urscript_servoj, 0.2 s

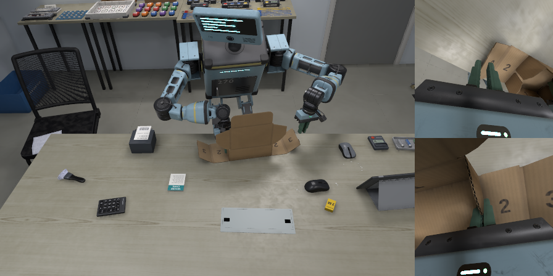R joints 104 31 -84 113 -130 87 -102, 524 -94 18, 41 2 -91, 5 -100 0, 3. L joints 110 57 -71 104 -90 93 -118, 515 292 101, 1 -14 -99, 28 -95 14, 14. Torso joints 316. Base. Camera 1717 -209 1169, -75 1 -66, 7 100 -6
servoj([1.8159, 0.5430, -1.4734, 1.9760, -2.2681, 1.5224, -1.7721]) # right
rq_move(249) # right
servoj([1.9152, 0.9992, -1.2465, 1.8175, -1.5641, 1.6168, -2.0552]) # left
rq_move(223) # left
set_torso([0.316])
set_base([0.000, 0.000, 0.0000])

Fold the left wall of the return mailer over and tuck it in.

servoj([1.7981, 0.5493, -1.4925, 1.9775, -2.3082, 1.5047, -1.7612]) # right
rq_move(255) # right
servoj([1.9157, 1.0216, -1.2856, 1.9021, -1.7658, 1.5805, -2.1830]) # left
